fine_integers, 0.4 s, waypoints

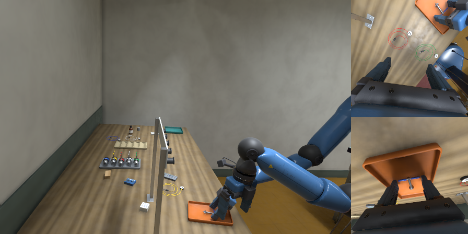R 655 -19 21, 50 6 -87, -13 99 0, 62. L 614 203 216, 6 -1 -100, -77 -63 -4, 94. Base. Camera 732 797 664, 17 -95 -25, -97 -20 10
65513,-1937,2143,-1682,26142,459,6159,61440,20260,21572,-28166,13410,-942,9400,0,0,0

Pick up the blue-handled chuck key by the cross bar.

65526,-1931,2534,-1695,26138,471,4300,61434,20253,21580,-28163,13410,-947,9400,1,1,0
